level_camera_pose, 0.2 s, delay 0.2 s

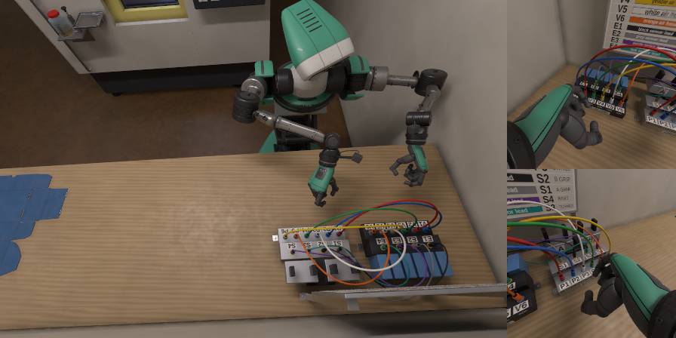R 235 846 290, 36 86 -37, -72 0 -69, 18, tips 17 24 107, 17 70 108, 7 44 75, -10 40 66, -21 39 59. L 491 824 354, -51 76 -40, -62 0 79, 17, tips 17 -24 107, 17 -70 108, 6 -43 74, -10 -41 66, -21 -39 59. Base. Camera 1003, -4 89 45, 100 5 0
R559711322536586463428500431018t500500500i500500500m500500500r500500500l500500500 L623706338449576460438500579017t500500500i500500500m500500500r500500500l500500500 B500500500

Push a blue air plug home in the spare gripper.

R560703339536586463428500431017r500501500l501500500 L622703342449576460438500579018m499500500
